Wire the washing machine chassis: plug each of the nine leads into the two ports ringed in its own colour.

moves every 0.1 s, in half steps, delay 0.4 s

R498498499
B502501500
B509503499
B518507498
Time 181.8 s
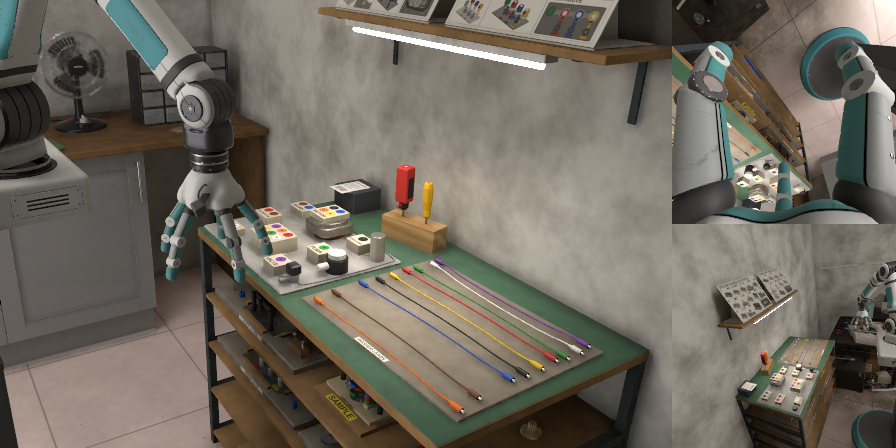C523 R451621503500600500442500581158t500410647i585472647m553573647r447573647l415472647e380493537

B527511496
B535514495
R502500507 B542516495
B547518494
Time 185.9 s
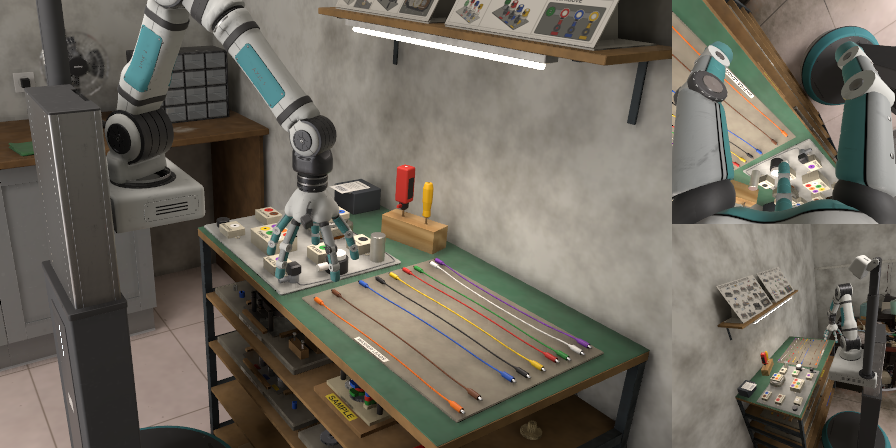C523 R490648557500600500447500585158t500410647i585472647m553573647r447573647l415472647e423518594

hold
hold
R498500499
R501500511500504500500t500503500i497501500m498498500r502498500l503501500
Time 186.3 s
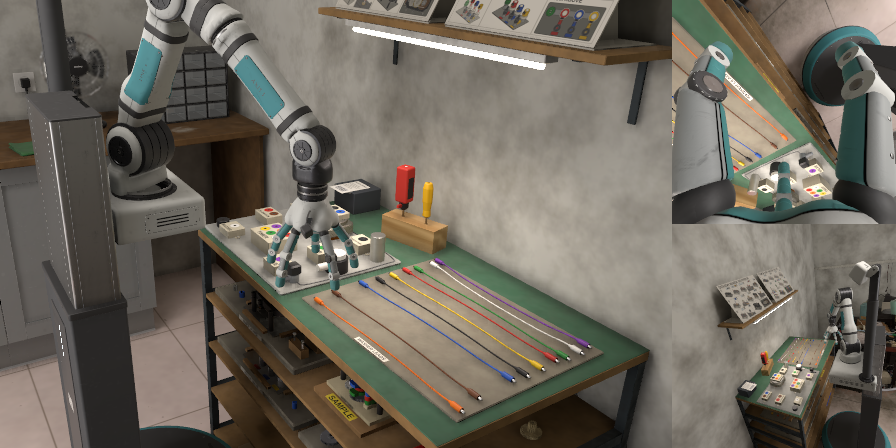C523 R490652557500600500447500585158t500410647i585472647m553573647r447573647l415472647e421524595

R508500540500518500500t500506500i494502500m496495500r504495500l506502500
R515498566502534501500t500509500i491503500m495493500r505493500l509503500
R517498577503554503500t500510500i491503500m494492500r506492500l509503500
R517500577503570503500t500509500i490503500m494491500r506491500l510503500
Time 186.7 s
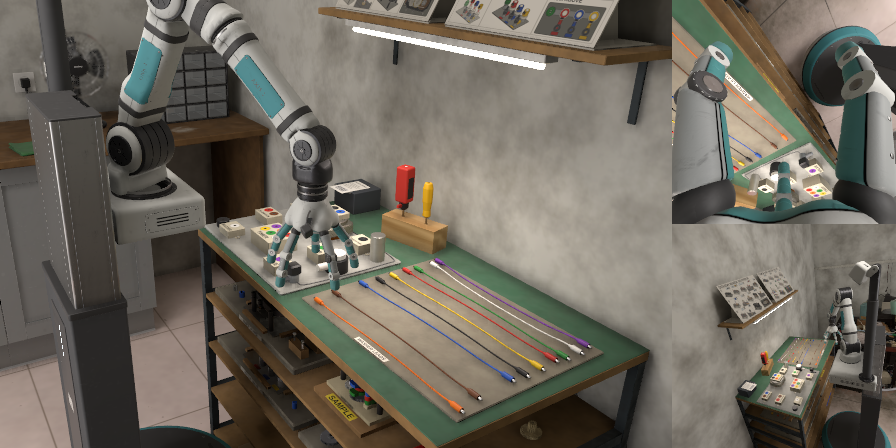C523 R490652557500600500447500585158t500410647i585472647m553573647r447573647l415472647e422524595

R517500571503576503500t500507500i490503500m494491500r506491500l510503500
R515500564503578505500t500505500i490503500m494491500r506491500l510503500
R513502559503578505500t500505500i490504500m494491500r506491500l510504500
R513504557503576505500t500506500i490504500m494491500r506491500l510504500
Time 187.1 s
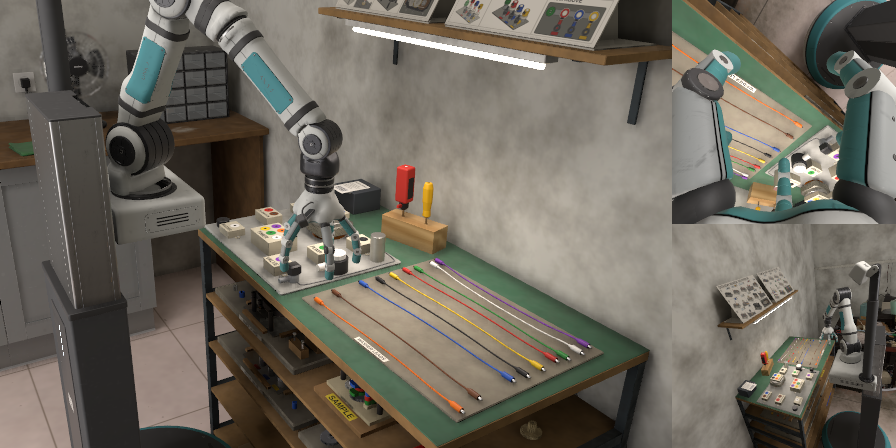C523 R493652568499600501469499595145t500419647i576475647m547565647r453565647l424475647e422524599

R512508554503576505500t500507500i490504500m493491500r507491500l510504500
R511510552502576507500t500508500i489503500m493491500r507491500l511503500
R511514550502578507500t500509500i489503500m493491500r507491500l511503500
R512518548500578506500t500509500i489503500m493491500r507491500l511503500
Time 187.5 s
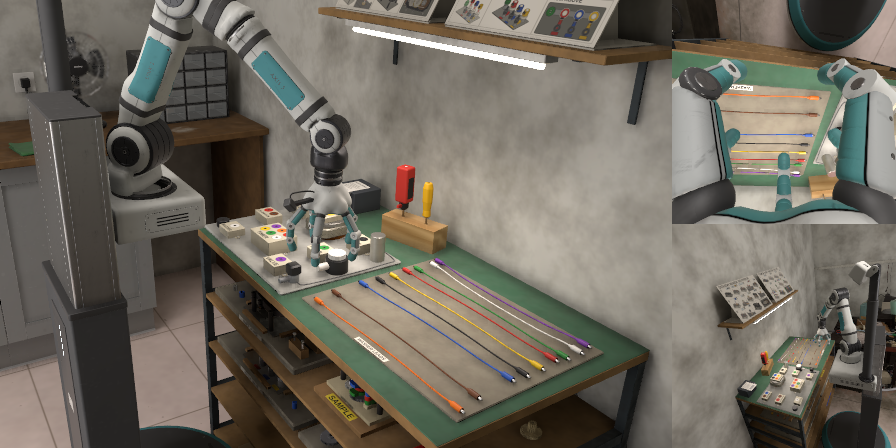C523 R496652584497600504531497595120t500429647i563479647m539553647r461553647l437479647e423524602

R511522545499576508500t500509500i489504500m493490500r507491500l511504500
R509524543499576508500t500508500i489504500m493490500r507490500l511504500
R508530542499576508500t500509500i488504500m493490500r507490500l512504500
R508534540499576508500t500510500i488504500m493490500r507490500l512504500
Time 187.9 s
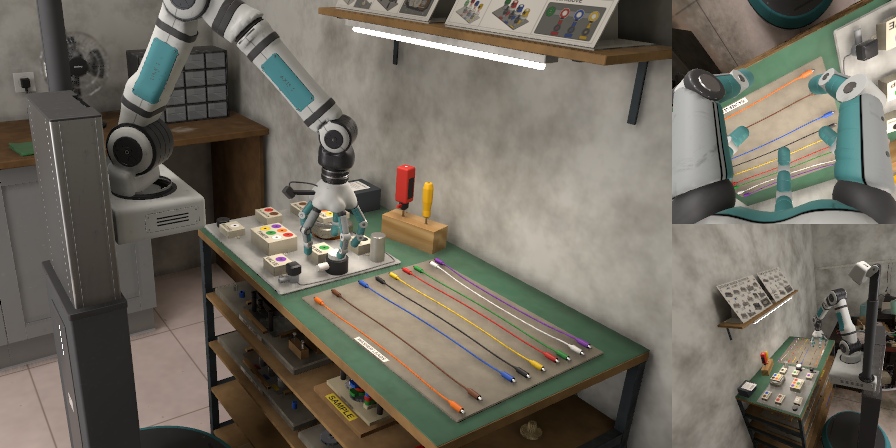C523 R499654594495600507573499569099t500437647i553483647m532544647r468544647l447483647e427525605

R509538538499576510500t500511500i488504500m493490500r507490500l512504500
R508542534499576510500t500512499i488504499m493490499r507490499l512504499
R506548533499576510500t500512499i488504499m493490499r507490499l512504499
R507556532499576510500t500512500i494502500m496495500r504495500l506502500
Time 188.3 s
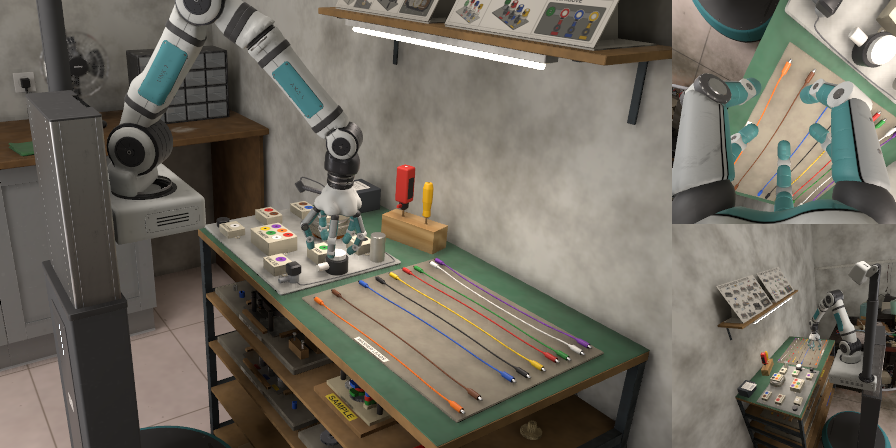C523 R501661605493599509599506513071t500449647i538488647m523532647r477532647l462488647e432527607

R505564531498576512500t500511500i495501500m497496500r503496500l505501500
R505568529496570511500t500511500i497501500m498497500r502497500l503501500
R504568527497556510500t500505499i496501498m498497498r502497498l504501498
R503556522498538506500t500512494i480506490m488483490r512483490l520507490
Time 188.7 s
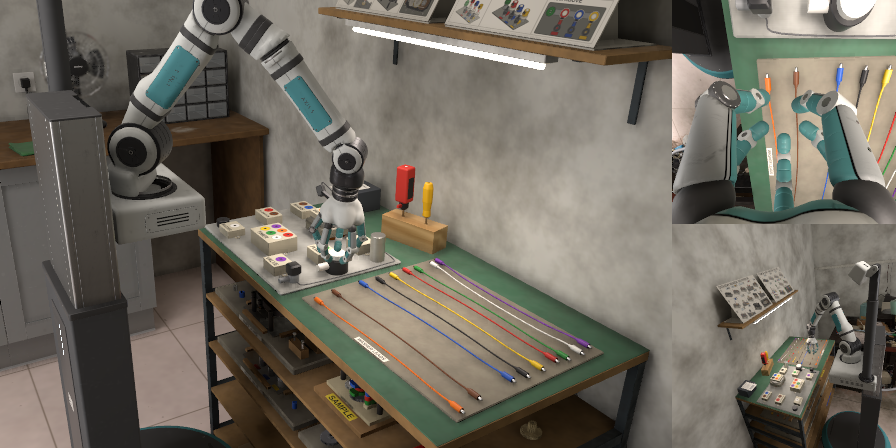C523 R503671612491599512590514458043t500463646i525492647m515521647r485521647l475492647e440532608

R501530511499520502500t500501500i499500500m499500500r501499500l501500500
Rt500502501l497499502
R498498499t500498503
Rt500503499i496502498m498496498r502497498l504501498
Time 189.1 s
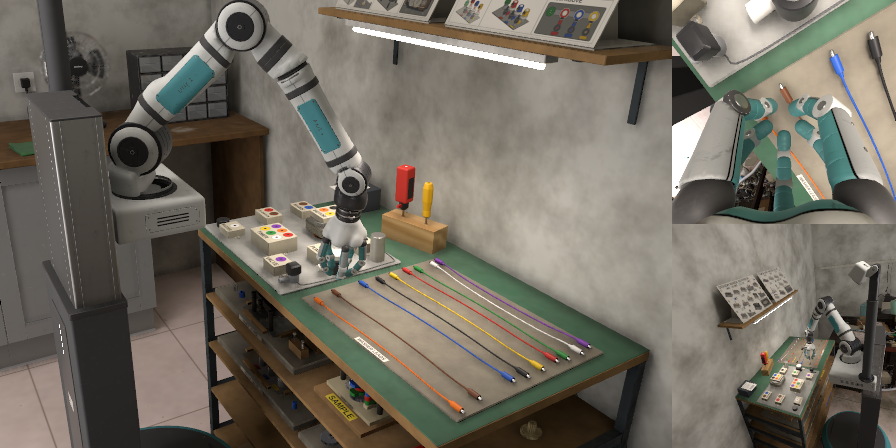C523 R505685619489598515560518422030t500474646i520493646m513517646r487517646l480493646e451540610

Rt500514492i480507487m488482487r512483487l520507487
Rt500501501i502500501m501501501r499502501l498500501
R498496499m505507504
hold
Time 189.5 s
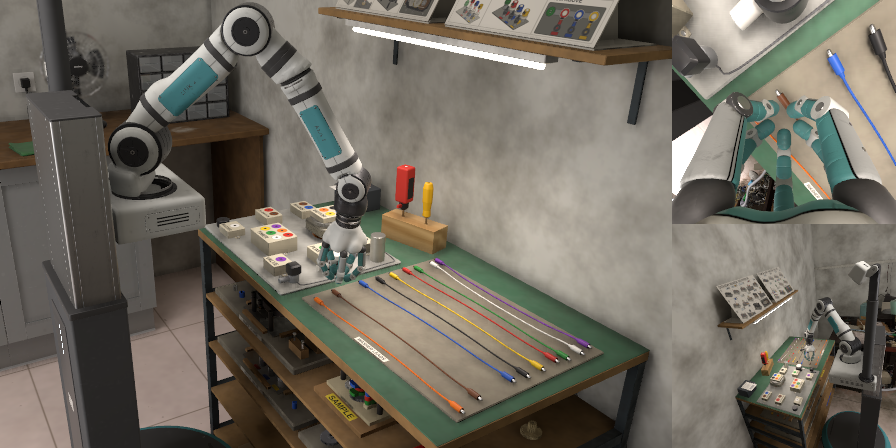C523 R505688620489598515556518419026t500477646i519493646m511517646r488516646l481494646e454542611

hold
Rt500499500
hold
R498500499
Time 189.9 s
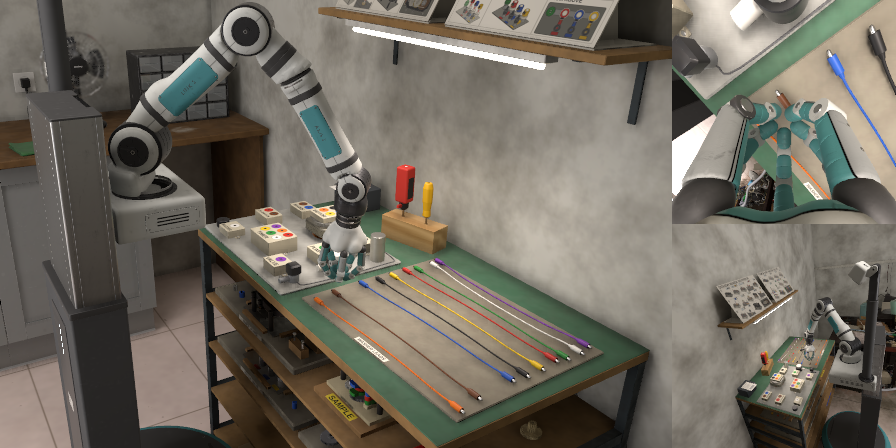C523 R505688620489598515556518419021t500480646i517494645m511515645r490515645l483495645e454542611

R498516499
R498534499
R498540499
R500536500
R498528499
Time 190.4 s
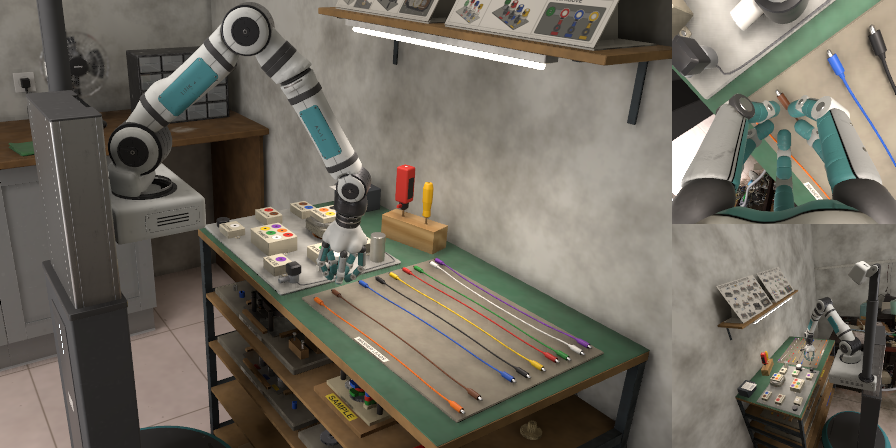C523 R505688620489598515556518419027t500479647i520494647m513517647r488517647l480494647e454542611

R498520499
R498512499
R498506499
hold
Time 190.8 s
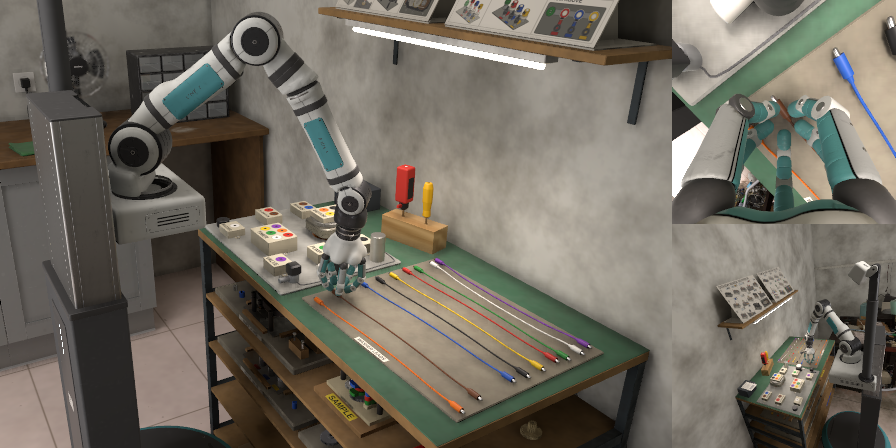C523 R505696620489598515556518419027t500479647i520494647m513517647r488517647l480494647e458547611

hold
hold
R498500499
R498502499
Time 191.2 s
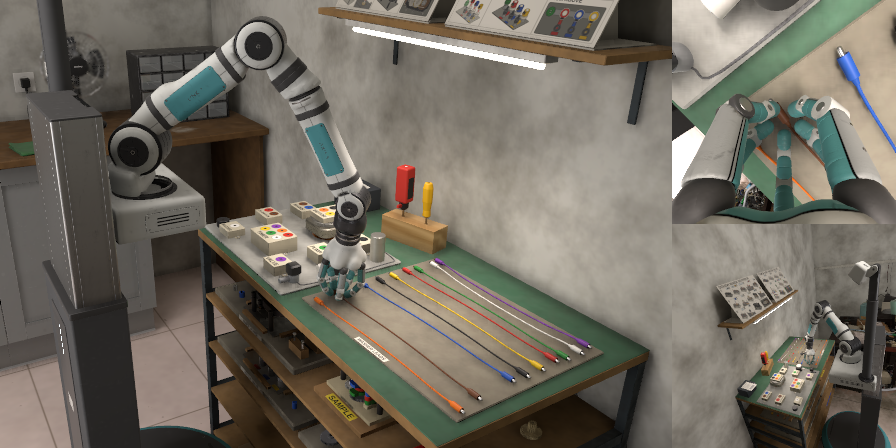C523 R505699620489598515556518419027t500479646i520494647m513517647r488517647l480494647e460549611

hold
R498502499
Rt500499501
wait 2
R497502501
R494504505
R494504506t500498501
R492504506
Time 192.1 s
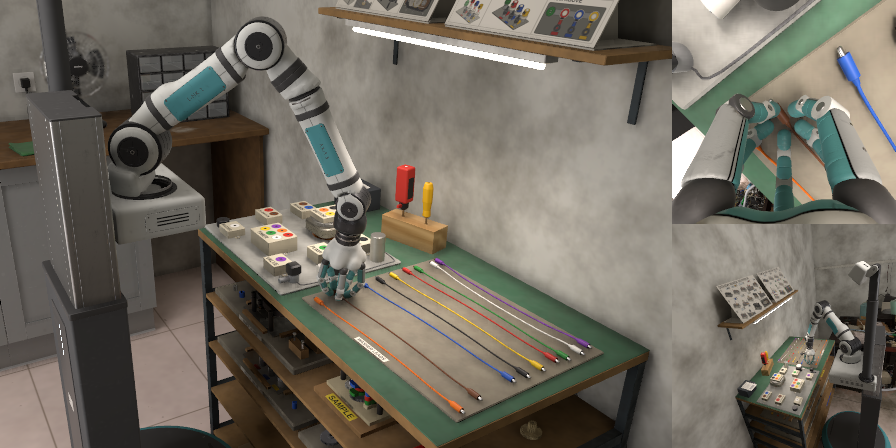C523 R505699620489598515556519419026t500479646i520494647m513517647r488517647l480494647e460549611

Rt500496502
hold
hold
Rt500497501
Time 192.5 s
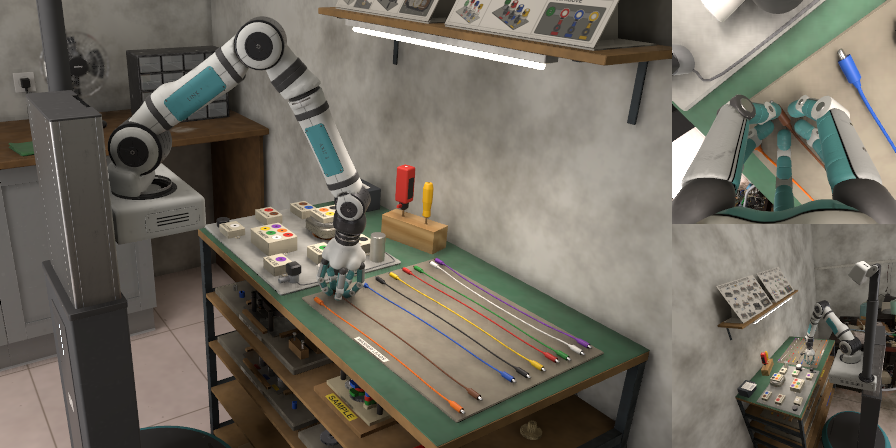C523 R505699620489598515556519419025t500481646i520494647m513517647r488517647l480494647e460549611

R497502501t500499501i497501500m498498500r501498500l503501500
R495500503i495501500m497496500r503496500l505501500
R494500505t500500501
R494500505t500499500i495502500m497496500r503496500l505501500
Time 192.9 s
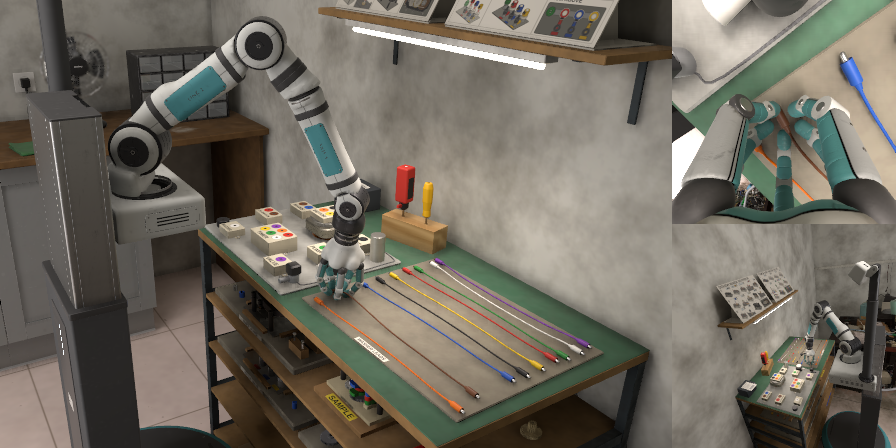C523 R504699621489598515556519419026t500479646i520494647m513517647r488517647l480494647e460549611

R495500503i495502500m497496500r503496500l505502500
R496498501i495502500m500499500r500499500l505502500
R497496501i494502500l506502500
R497494501i499500499l504501499
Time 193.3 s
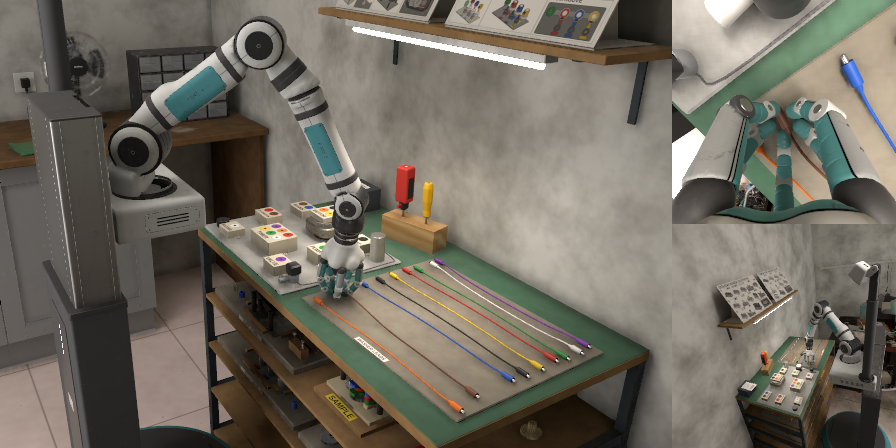C523 R504699622489598515556519419022t500479647i517494647m511515647r490515647l483495647e460549612

R498492499t500511495i484505489m489485490r511485490l516505489
R498490499t500524486i468510472m479471474r521471474l532510472
R498486499t500532475i457513453m473463455r527463455l542513453
R498478499t500526479i457514453m475467458r525467458l542514453
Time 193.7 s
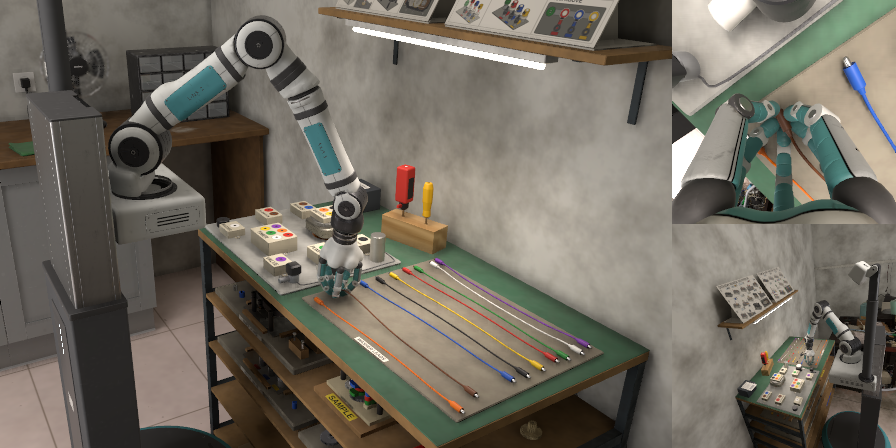C523 R503699622489598515556518419020t500478647i513496648m510513647r490513647l487496648e460549612

R498468499t500525480i458514454m476468460r524468460
R498458499t500524481i458513455m476469461l540514456
R498458499i459513456m476468461
R498474499i458513455
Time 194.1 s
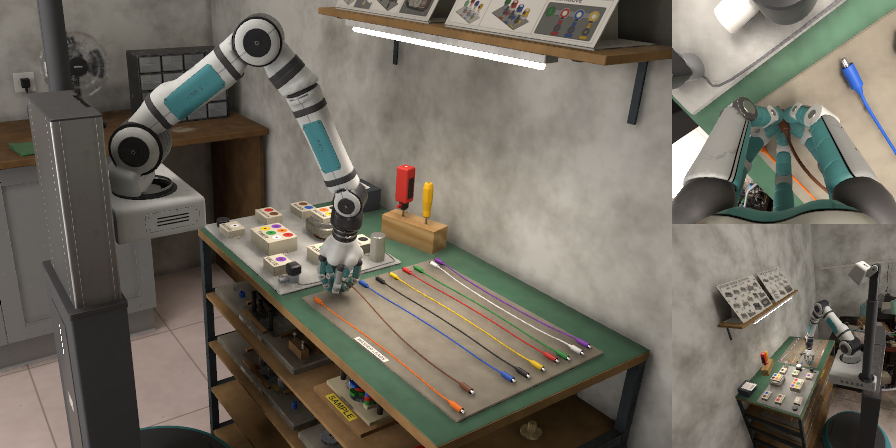C523 R503697622489598515556518419006t500486643i511497646m507508644r494507644l490496646e459548612

hold
hold
hold
hold
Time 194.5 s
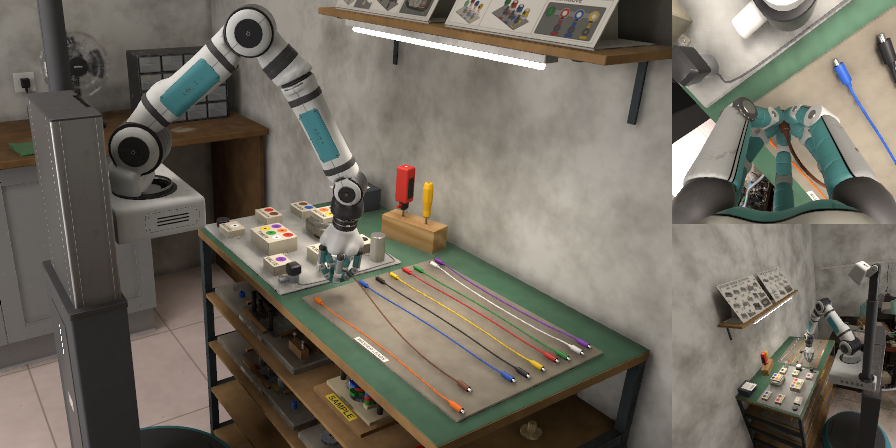C523 R503691622490598515556518419005t500487642i511497645m506508644r494507644l490497646e454543612

hold
hold
R486474523497502497500
R473452550491504495500
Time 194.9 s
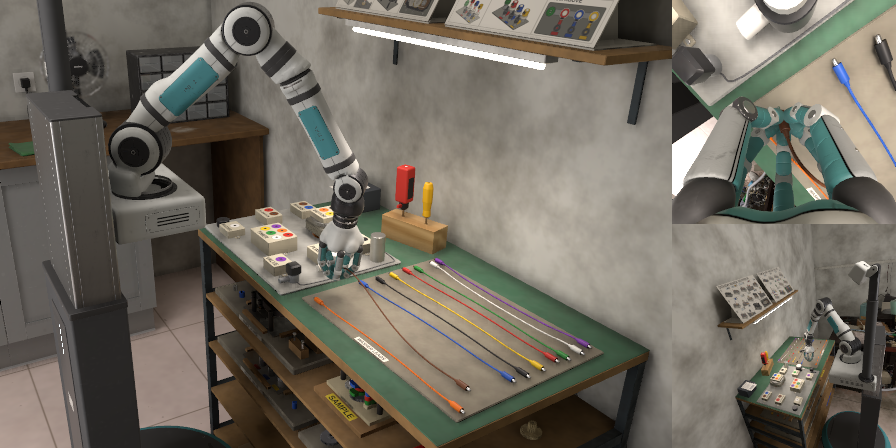C523 R503689622489598515556518419005t500487642i511497645m506507644r494507644l490497646e454542612

R456446578483506493500
R447456594478508491500
R446468598474510490500t500523482i458513454r523468461l541513455
R449480593474512490500
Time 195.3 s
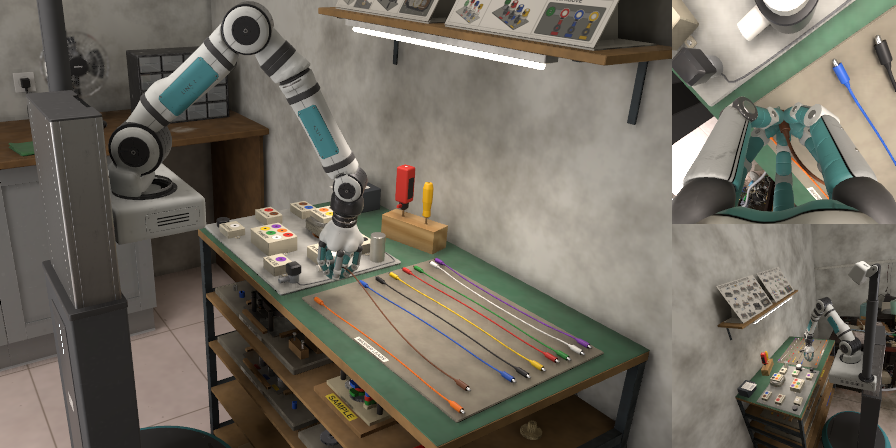C523 R503687624490598514556517419005t500487642i511497645m506507644r494507644l490497646e452541613

R450490591473512487500
R451494589473512485500
R449498593473512485500
R445500600471514485500
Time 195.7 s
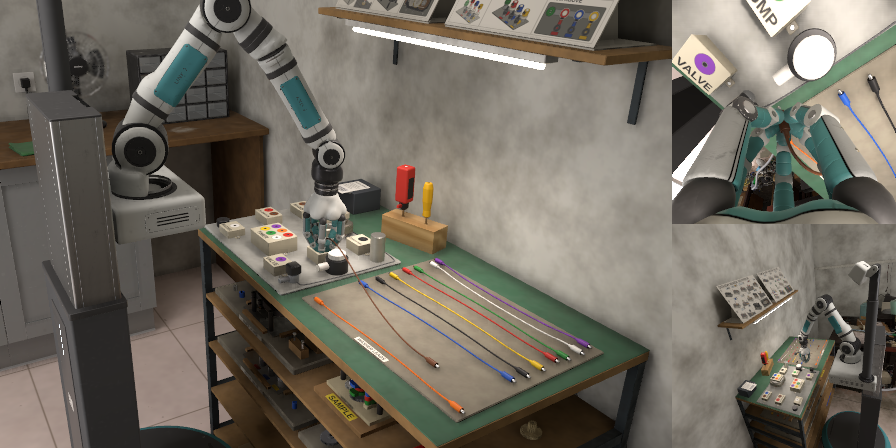C523 R493678642497600499552501414005t500487642i511497645m506507644r494507644l490497646e439532625

R444502604474514483500
R446502598478510484500
R452506585483508488500
R465512564
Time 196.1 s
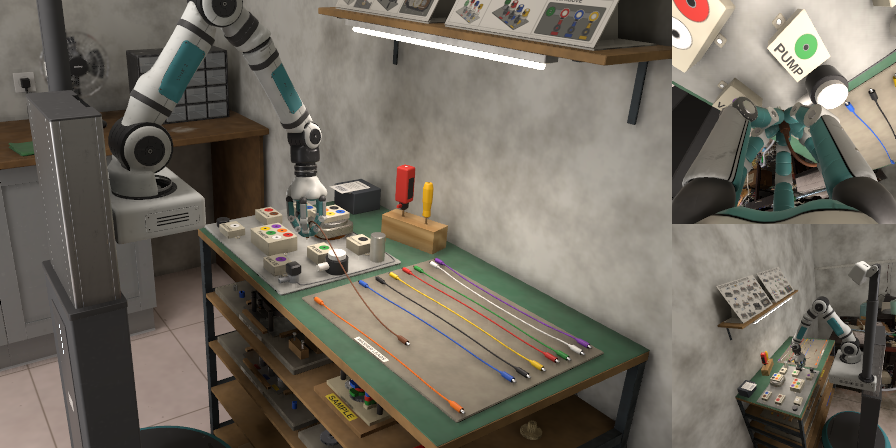C523 R484676659505598481545481413005t500487642i511497645m506507644r494507644l490497646e432532640

R477516541496502499500
R489510515t500523483m477468462l541514454
R497502503
hold
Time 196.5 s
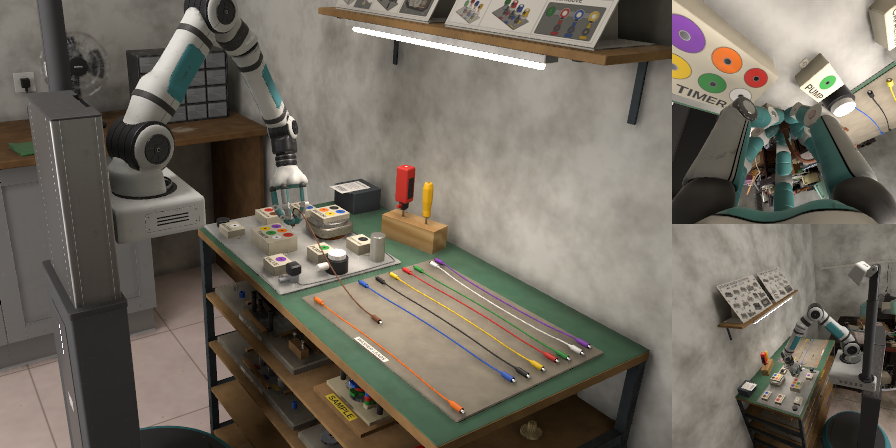C523 R472677682515591461534458416005t500487642i511497645m506507644r494507644l490497646e426538657

hold
hold
hold
R499498496
